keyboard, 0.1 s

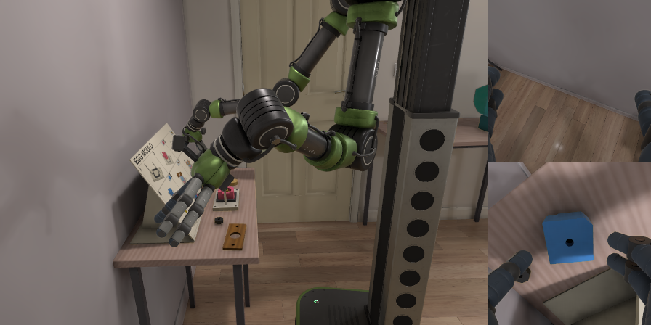R -237 486 1368, 2 100 -1, 88 -2 -48, 74, tips 0 -46 145, 12 45 146, -12 45 147. L -141 277 475, -64 61 -46, -35 30 89, 126, tips 0 75 145, 12 -74 147, -12 -74 147. Camera 1362, -1 35 94, 100 4 0

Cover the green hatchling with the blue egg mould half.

R> f8
